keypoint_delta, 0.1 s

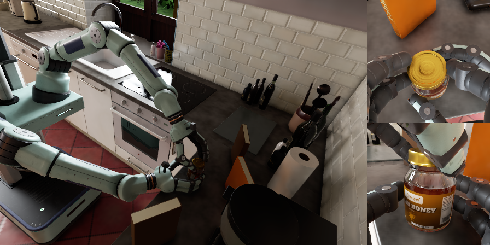R 143 650 540, 91 5 41, 41 0 -91, 55, tips 0 -39 176, 15 39 178, -15 39 178. L 142 595 543, 55 69 -47, -65 0 -76, 43, tips 0 33 175, 15 -32 177, -15 -34 178. Camera 1508, 9 60 80, 99 -15 0

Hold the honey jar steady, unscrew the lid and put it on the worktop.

R500500499507500485494501511t500529492i500476494m500476494 L491500488533501531500501517t500473490i500520494m500523493
